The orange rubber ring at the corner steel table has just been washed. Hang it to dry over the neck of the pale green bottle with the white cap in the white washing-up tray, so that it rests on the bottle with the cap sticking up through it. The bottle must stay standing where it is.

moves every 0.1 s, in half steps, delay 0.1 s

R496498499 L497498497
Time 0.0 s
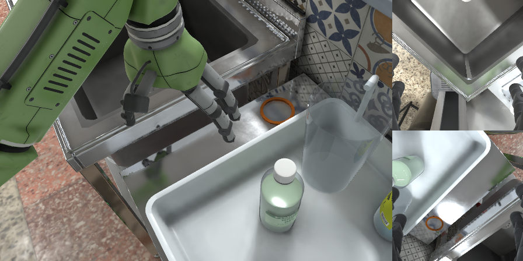C555 R480595323500600500404500528126t518426647i518574647m482574647r482426647e424560278 L415585414500600500596500472126t518574647i518426647m482426647r482574647e367537355

R505502510500494500500t500506500i500494500m500494500r500506500
R519510528500488500500t500512500i500489500m500489500r500511500
R535516546500480500500t500511500i500489500m500489500r500511500
R543522559501474498500t500509499i500490499m500490499r500510499e547502545
R549524568502470499500t500506500i500489500m500489500r500511500e550494550
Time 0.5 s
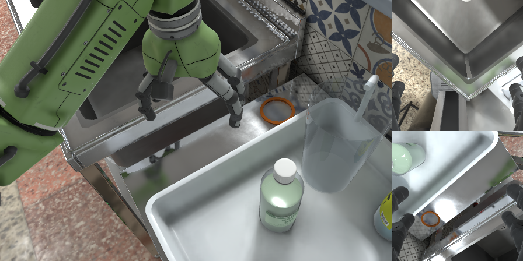C555 R486598330499600499401499517108t518438647i518562647m482562647r482438647e429561282 L415585414500600500596500472126t518574647i518426647m482426647r482574647e367537355

R551526573502468499500t500505500i500489500m500489500r500511500e555496556 Le501496502
R553526574502468499500t500505500i500488500m500488500r500512500
R555526575502468499500t500507500i500489500m500489500r500511500
R555526575503466497500t500508500i500489500m500489500r500511500
R555526577503466497500t500508500i500488500m500488500r500512500
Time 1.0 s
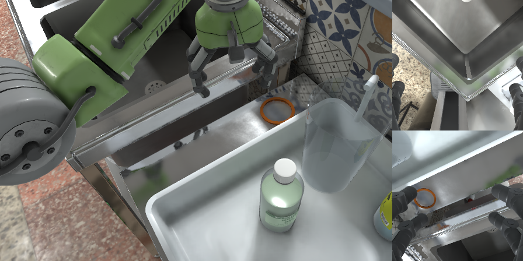C555 R501606350499600499401498487080t518448647i518545647m482545647r482455647e444559298 L415585414500600500596500472126t518574647i518426647m482426647r482574647e367537355

R551526573503468497500t500509500i500488500m500488500r500512500
R549524568503470497500t500509500i500488500m500488500r500512500
R543520560503474497500t500509500i500488500m500488500r500512500
R537516551503478497500t500511500i500488500m500488500r500512500
R529514542502480499500t500512500i500494500m500494500r500506500
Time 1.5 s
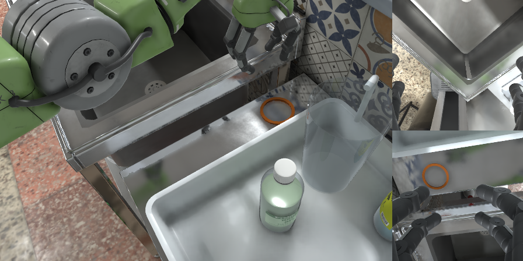C555 R515613369499600499408499461048t518463647i518527647m482527647r482473647e458553314 L415585414500600500596500472126t518574647i518426647m482426647r482574647e367537355

R521510533502484499500t500512500i500495500m500495500r500505500
R513506520503490497500t500506500
R505502506t500508497i500484495m500484495r500516495
Rt500503500i500499500m500499500r500501500
Rt500505499i500495498m500495498r500505498
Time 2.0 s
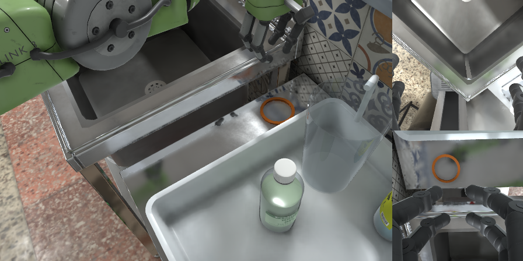C555 R519616376500600500412500452020t518478645i518514645m482514645r482486645e464547320 L415585414500600500596500472126t518574647i518426647m482426647r482574647e367537355

R497498497500500500500t500512496i500487494m500487494r500513494
Rt500501501i500505501m500505501r500495501
L496500499
R496504499 L496506499
R494514498e501514502 L497516497e501518502
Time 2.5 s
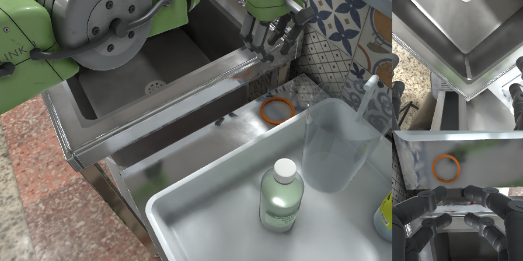C555 R520616376500600500412500452020t518481646i518517646m482517646r482483646e465547320 L415585414500600500596500472126t518574647i518426647m482426647r482574647e367537355

R495526496e501530502 L497526497e501532502
R497538497e503542503 L495538496e501540502
R499544498e503544503 L496546499e501544502
R497554497e503546503 L497556497e501550502
R497554497e503546503 L497556497e501550502
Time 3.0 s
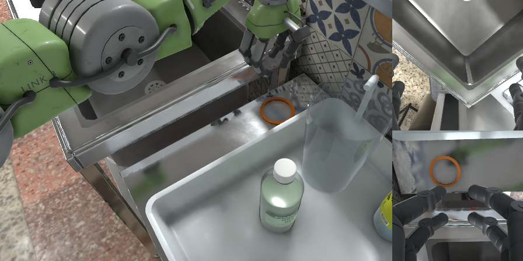C555 R519627376500600500412500452024t518480647i518520646m482520646r482480646e465556321 L415596414500600500596500472126t518574647i518426647m482426647r482574647e367546355

R496546499e503542505 L497546497e501544502
R496538499e503540503 L497540497e501540502
R495538496e503540503 L497538497e501540502
R497538497e503540503 L495540496e501540502
R497538497e503538503 L497540497e501540502
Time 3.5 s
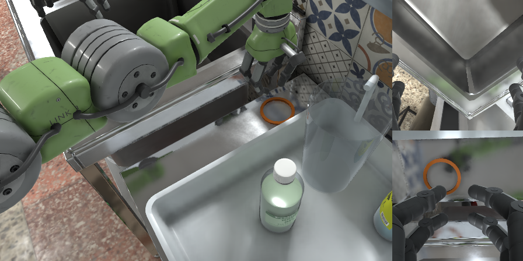C555 R519640376500600500412500452024t518480647i518520646m482520646r482480646e465569321 L415609414500600500596500472126t518574647i518426647m482426647r482574647e367559355

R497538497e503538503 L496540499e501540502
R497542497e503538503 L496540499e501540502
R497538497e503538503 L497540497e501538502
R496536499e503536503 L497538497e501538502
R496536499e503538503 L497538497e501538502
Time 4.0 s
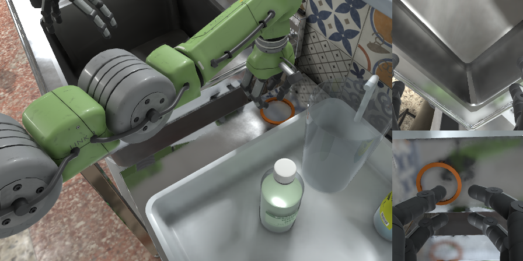C555 R519651376500600500412500452024t518480647i518520646m482520646r482480646e465580321 L415620414500600500596500472126t518574647i518426647m482426647r482574647e367571355

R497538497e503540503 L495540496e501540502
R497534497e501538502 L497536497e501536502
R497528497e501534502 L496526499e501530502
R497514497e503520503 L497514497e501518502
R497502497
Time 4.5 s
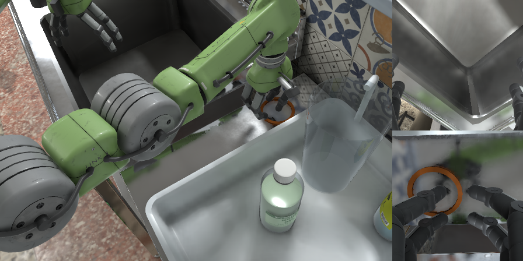C555 R519661376500600500412500452024t518480647i518520646m482520646r482480646e464591320 L415630414500600500596500473126t518574647i518426647m482426647r482574647e367581355

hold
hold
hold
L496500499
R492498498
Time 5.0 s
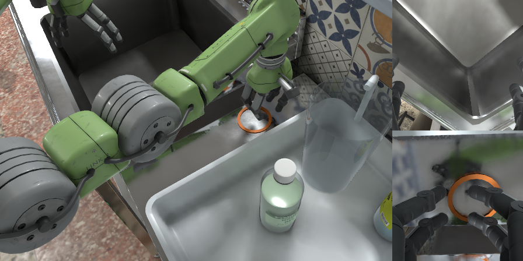C555 R519661375500600500412500452024t518480647i518520646m482520646r482480646e464592320 L415630414500600500596500472126t518574647i518426647m482426647r482574647e367582355

R481498492
R468498488
R455498485
R449502481
R447510482
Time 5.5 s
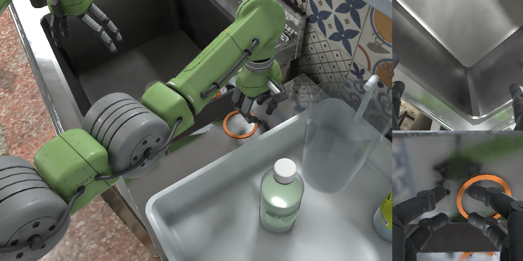C555 R512661373500600500412500452024t518480647i518520646m482520646r482480646e460597317 L415630414500600500596500472126t518574647i518426647m482426647r482574647e367582355

R456518485
R476528491
R492532498
R498528499
R499516498
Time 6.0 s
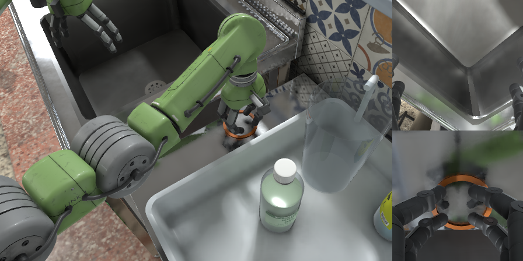C555 R505667371500600500412500452024t518480647i518520646m482520646r482480646e453604313 L415630414500600500596500472126t518574647i518426647m482426647r482574647e367582355

R497508497
hold
hold
Rt500499500i500500501
R495502496t500498500
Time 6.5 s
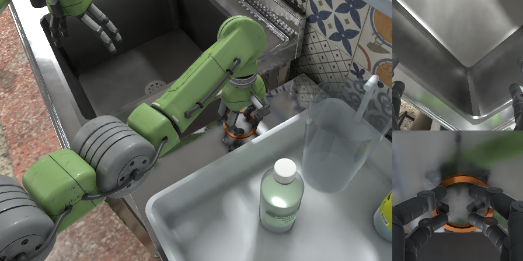C555 R505668371501600500412501452023t518481646i518520646m482520646r482480646e453605314 L415630414500600500596500472126t518574647i518426647m482426647r482574647e367582355

R493490496
R485480494
R470476487
R459486484t500501500
R463504485
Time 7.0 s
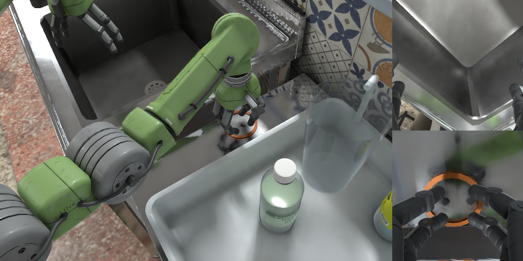C555 R501665370500600500412500452025t518479646i518520647m482520646r482480646e451606311 L415630414500600500596500472126t518574647i518426647m482426647r482574647e367582355

R472516490
R485520494
R494516498
R498506499
hold
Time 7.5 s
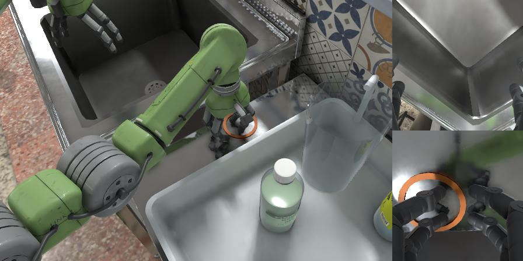C555 R497669368500600500412500452024t518480646i518520647m482520646r482480646e446609308 L415630414500600500596500472126t518574647i518426647m482426647r482574647e367582355

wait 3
R497498497
hold
hold
Rt500501500i500498499m500499500r500501500
Rt500504500i500495500m500496500r500504500
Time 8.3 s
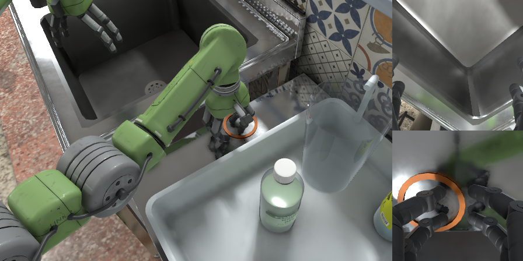C555 R496669368500600500412500452023t518480646i518519647m482520646r482480646e446610308 L415630414500600500596500472126t518574647i518426647m482426647r482574647e367582355

Rt500504500
Rt500504500i500496500m500496500r500504500
Rt500504500i500495500m500496500r500504500
Rt500504500i500495500m500496500r500504500
Rt500504500i500495500m500496500r500504500
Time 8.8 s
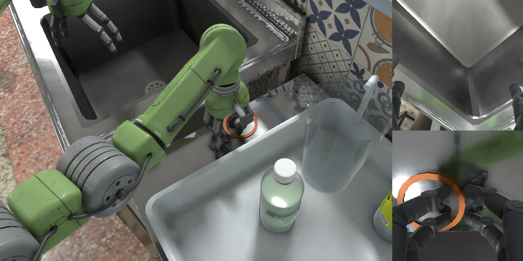C555 R496669368500600500412500452012t518486646i518514647m482515646r482485646e446610308 L415630414500600500596500472126t518574647i518426647m482426647r482574647e367582355

Rt500504500i500495500m500496500r500504500
Rt500504500i500495500m500496500r500504500
Rt500504500i500495500m500495500r500505500
Rt500505500i500499500m500495500r500505500
Rt500499500m500495500r500505500
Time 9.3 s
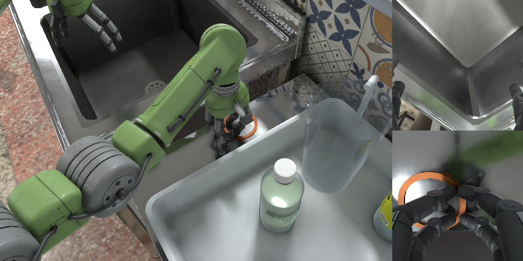C555 R496669368500600500412500452000t518491647i518507647m482509646r482491647e446609308 L415630414500600500596500472126t518574647i518426647m482426647r482574647e367582355

Rt500502499i500495498m500497499r500503499
Rt500506497i500489495m500492496r500508496
hold
Rt500507497i500489495m500491495r500509495
Rt500508497i500488495m500490495r500511495
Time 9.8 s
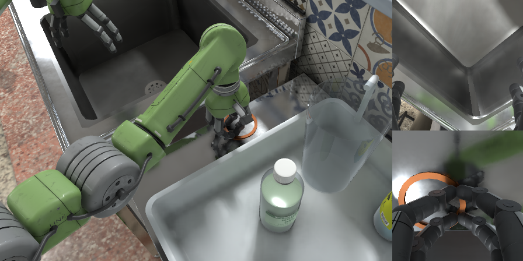C555 R496669368500600500412500452000t518493646i518505646m482507646r482493646e446609308 L415630414500600500596500472126t518574647i518426647m482426647r482574647e367582355

Rt500508496i500487494m500488494r500512494
Rt500509496i500486494m500487494r500513494
hold
R497488497
R497472497
R498452499
R498438499
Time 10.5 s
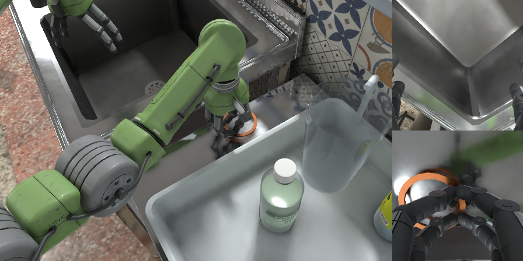C555 R496665368500600500412500452000t518493646i518505647m482507646r482493646e446609308 L415630414500600500596500472126t518574647i518426647m482426647r482574647e367582355

R498426499500502500500
R499418498499504498500
R497418495498514491500
R496422491500524487500
R499424483501528484500
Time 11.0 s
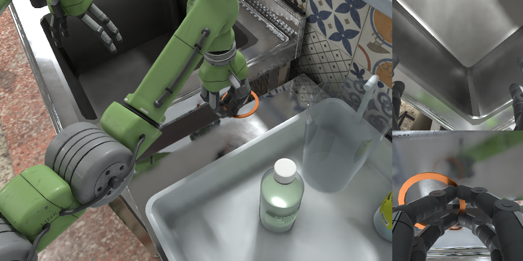C555 R496645367505600500409504458000t518493646i518505647m482507646r482493646e446601309 L415630414500600500596500472126t518574647i518426647m482426647r482574647e367582355

R502426473499530483500
R504430466499530483500
R506434460499530483500
R507440454499530483500
R508442450498530485500
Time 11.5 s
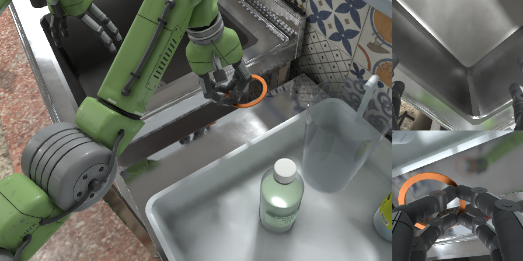C555 R498626359520598497403519485000t518493646i518505647m482507646r482493646e442596305 L415630414500600500596500472126t518574647i518426647m482426647r482574647e367582355

R509444446496530484500
R510448445497532482500
R511452441497532482500
R512456437499530483500e491492483
R513464435499530483500e491502481
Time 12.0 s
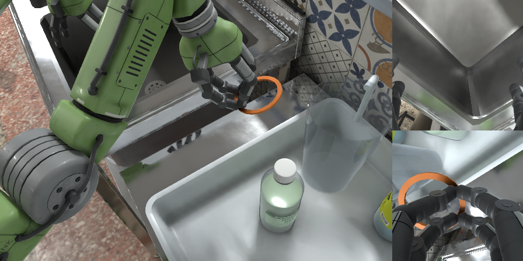C555 R502612344533594489407534512000t518493646i518505647m482507646r482493646e438590299 L415630414500600500596500472126t518574647i518426647m482426647r482574647e367582355

R515472434499530483500e494510484 Le501498502
R516480430497530482500e493514481
R516490425497530482500e490518478
R512500431498528485500
R510508438498526487500
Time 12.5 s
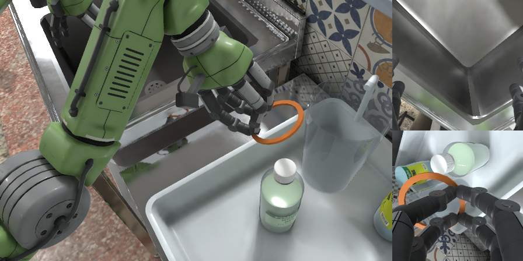C555 R507606325543587478420548536000t518493646i518505647m482507646r482493646e435593293 L415630414500600500596500472126t518574647i518426647m482426647r482574647e367582355

R507518456498518491500
R503526474499508496500
R500522487
hold
hold
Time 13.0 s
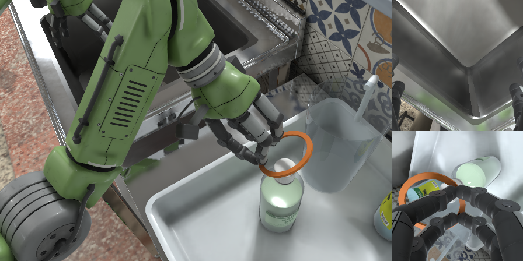C555 R508611317545585473427553544000t518493646i518505647m482507646r482493646e434600289 L415630414500600500596500472126t518574647i518426647m482426647r482574647e367582355

hold
R496510499
R494526498
R494536498
R497540497
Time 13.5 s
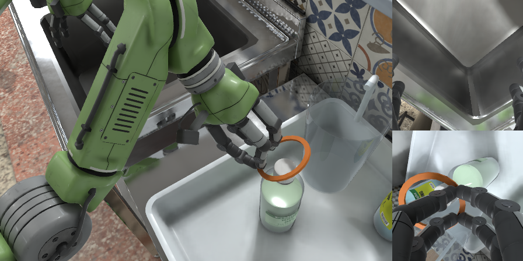C555 R508615317545585473427553544000t518493646i518505647m482507646r482493646e433603289 L415630414500600500596500472126t518574647i518426647m482426647r482574647e367582355

R498542499
R498540499
R496534499
R497530497
R499524498
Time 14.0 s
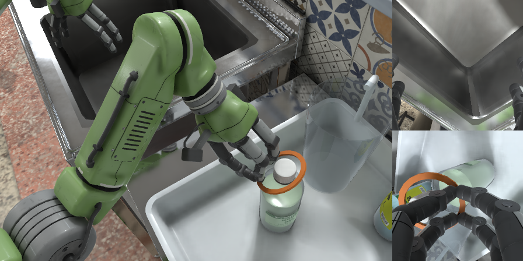C555 R508626317545585473427553544000t518493646i518505647m482507646r482493646e432611287 L415630414500600500596500472126t518574647i518426647m482426647r482574647e367582355

R498516499
hold
R496500499
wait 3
Rt500505497i500491495m500491496r500508496
Rt500499499i500501498m500499498r500501498
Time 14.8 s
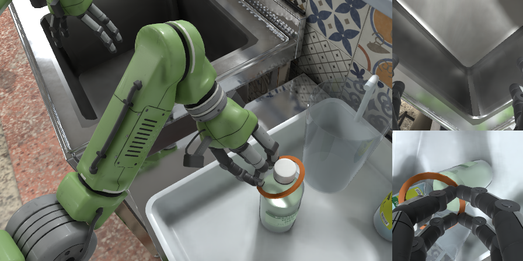C555 R508629317545585473427553544000t518493646i518505647m482507646r482493646e431613287 L415630414500600500596500472126t518574647i518426647m482426647r482574647e367582355

Rt501495500i500507500m500505500r500495500
Ri500508501m500506501r500494501
Rm500505501r500495501
hold
R491490502i500501500
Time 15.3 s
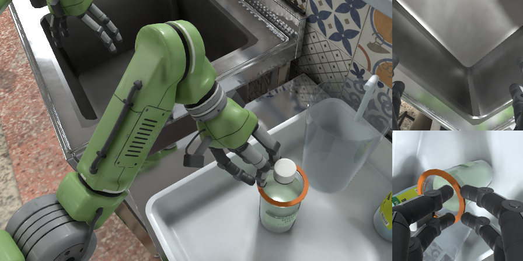C555 R508629317545585473427553544007t519488646i518512647m482512646r482488646e431613287 L415630414500600500596500472126t518574647i518426647m482426647r482574647e367582355

R486478506
R483462508
R483454508
R484448506
R486444506
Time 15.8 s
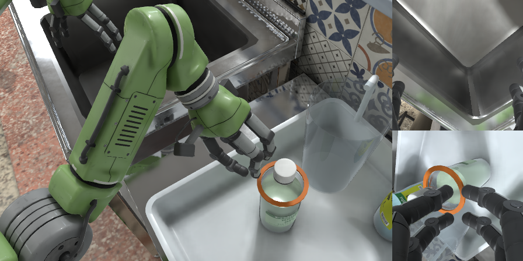C555 R505623319545585473427553544008t519488646i518512647m482513646r482487646e431609287 L415630414500600500596500472126t518574647i518426647m482426647r482574647e367582355

R488448505
R489458503
R491474502
hold
hold
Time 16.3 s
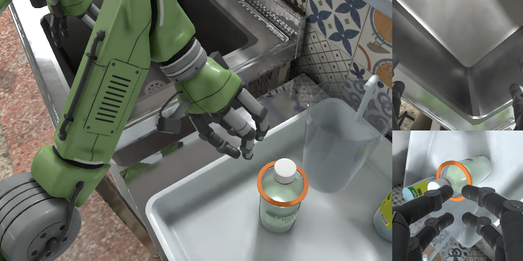C555 R502611320545585473427553544008t519488646i518512647m482513646r482487646e431599288 L415630414500600500596500472126t518574647i518426647m482426647r482574647e367582355

hold
R508490515t500494500i500506500m500506500r500494500
R518482532t500488500i500512500m500511500r500489500
R525478543t500484500i500516500m500516500r500484500
R528478548t500485500i500515500m500515500r500485500
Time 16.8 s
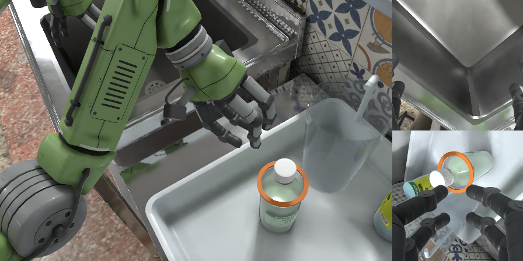C555 R505609325545585472427553544025t519479646i518520647m482520646r482480646e433597292 L415630414500600500596500472126t518574647i518426647m482426647r482574647e367582355

R524478545i500510500
R518480537
R509486519
R501494504i500501500m500501500r500499500
hold
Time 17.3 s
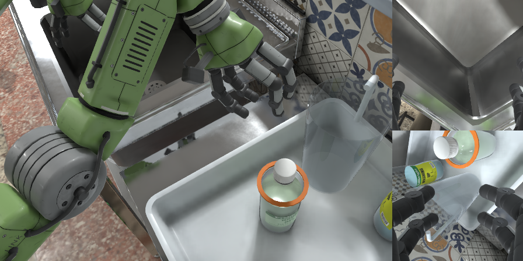C555 R511605334545585472427553544049t519467646i518532647m482532647r482468647e440592301 L415630414500600500596500472126t518574647i518426647m482426647r482574647e367582355

hold
hold
hold
hold
hold
